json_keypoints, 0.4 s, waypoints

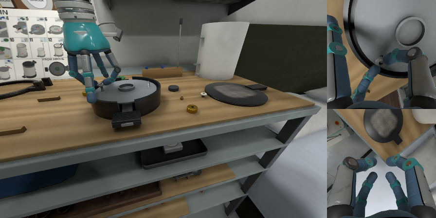R 428 -268 283, 21 1 -98, 33 -94 6, 26, tips 0 -20 123, 20 0 124, 0 20 123, -20 0 123. L 447 157 62, 2 -3 -100, 25 -97 3, 11, tips 0 12 112, 84 0 118, 0 -12 111, -87 0 116. Base. Head 0 32. Camera 167 0 164, 85 0 -52, 0 -100 0
{"right": {"points": [402.6, -269.2, 400.2, 420.3, -246.8, 281.4, 435.6, -289.8, 284.3], "thumb": [0.0, -19.6, 123.0], "index": [19.7, 0.0, 123.6], "middle": [0.0, 19.6, 123.3], "ring": [-19.5, 0.0, 123.1]}, "left": {"points": [445.3, 160.0, 181.9, 451.3, 141.7, 62.4, 443.3, 172.2, 61.5], "thumb": [0.0, 12.4, 111.5], "index": [83.8, 0.0, 118.3], "middle": [0.0, -12.5, 111.4], "ring": [-87.0, 0.0, 116.2]}, "base": [0.0, 0.0, 0.000], "head": [0.000, 0.550]}

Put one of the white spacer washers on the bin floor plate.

{"right": {"points": [402.5, -269.2, 400.2, 420.2, -246.9, 281.4, 435.4, -289.8, 284.4], "thumb": [0.0, -19.7, 123.0], "index": [19.8, 0.0, 123.5], "middle": [0.0, 19.7, 123.3], "ring": [-19.6, 0.0, 123.0]}, "left": {"points": [444.9, 160.1, 174.7, 449.5, 147.4, 55.0, 444.5, 166.7, 54.5], "thumb": [0.0, 9.4, 109.0], "index": [86.9, 0.0, 116.0], "middle": [0.0, -6.6, 107.5], "ring": [-87.1, 0.0, 116.1]}}
